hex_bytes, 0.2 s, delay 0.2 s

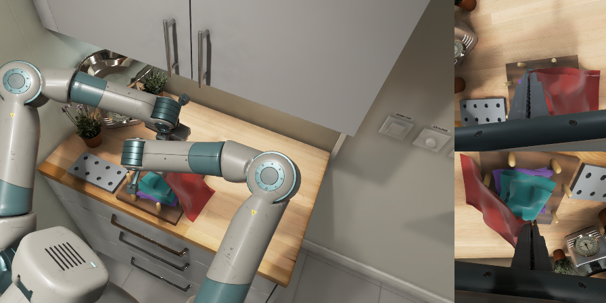R -173 891 617, 1 87 50, -92 -19 35, 3. L -136 889 712, -5 92 38, 91 20 -36, 3. Base. Camera 1092, 5 79 61, 100 -6 0

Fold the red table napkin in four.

81289B820800800800F6A7F275D831800800800F68800800800
